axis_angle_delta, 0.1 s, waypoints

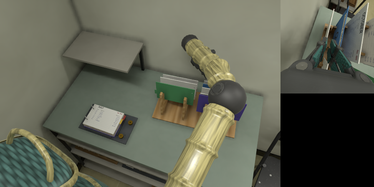R 958 -228 228, 2 -53 -85, -100 -5 1, 12. Base. Camera 91 -293 1213, 51 31 -80, 39 -91 -11

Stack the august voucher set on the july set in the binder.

position: -0.1 0.2 -0.5; rotation: 0.30 -0.07 0.95 0.4
base: 0.0 0.0 0.0
